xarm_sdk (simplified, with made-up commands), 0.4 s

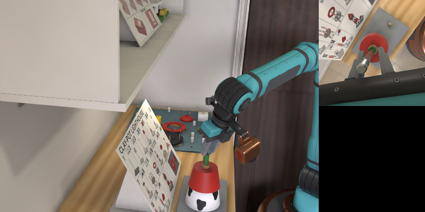R 314 624 976, 34 -13 -93, -35 -94 1, 27. Camera -151 1630 1557, 51 -78 -37, -83 -56 3
arm.set_servo_cartesian([313.9, 624.5, 976.2, 179.5, -21.1, -20.0])
arm.set_gripper_position(211)

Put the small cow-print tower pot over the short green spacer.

arm.set_servo_cartesian([341.6, 613.9, 1080.0, 179.6, -21.1, -20.0])
